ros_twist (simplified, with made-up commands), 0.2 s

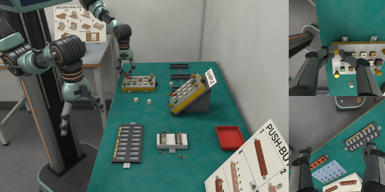R 475 -204 202, 0 0 -100, 0 100 0, 126, tips 0 -75 146, 12 74 147, -12 74 147. L 185 331 55, 0 0 -100, 86 50 0, 7, tips 0 13 145, 12 -10 146, -12 -13 147. Base. Camera 1030 -571 679, -53 66 -54, 80 61 -4

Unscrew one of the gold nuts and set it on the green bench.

right_twist: {linear: {x: 0.000, y: 0.000, z: 0.000}, angular: {x: 0.00, y: 0.00, z: 0.00}}
right_gripper: {position: 0.126}
right_thumb: {thumb_x: 0.000, thumb_y: 0.000, thumb_z: 0.000}
right_index: {index_x: 0.000, index_y: 0.000, index_z: 0.000}
right_middle: {middle_x: 0.000, middle_y: 0.000, middle_z: 0.000}
left_twist: {linear: {x: -0.007, y: 0.002, z: 0.002}, angular: {x: 0.00, y: 0.00, z: 2.10}}
left_gripper: {position: 0.000}
left_thumb: {thumb_x: 0.000, thumb_y: -0.007, thumb_z: -0.001}
left_index: {index_x: 0.000, index_y: 0.005, index_z: -0.001}
left_middle: {middle_x: 0.000, middle_y: 0.006, middle_z: -0.001}
cmd_vel: {linear: {x: 0.000, y: 0.000}, angular: {z: 0.00}}
